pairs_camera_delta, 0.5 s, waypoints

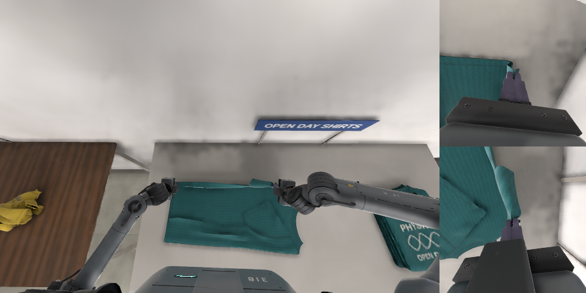R 264 187 699, 1 7 100, 8 -99 7, 3. L -241 201 798, 0 8 100, 7 -99 8, 4. Base. Head 2 69. Camera 1679, 0 -36 -93

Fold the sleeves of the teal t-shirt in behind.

R: position x=-5 y=+44 z=-18 rotation rx=+7.4 ry=-0.4 rz=-0.2 grip=-3 | L: position x=-1 y=+14 z=-8 rotation rx=+7.8 ry=+0.2 rz=+0.0 grip=-4 | base forward=+0 left=+0 turn_left=+0.0
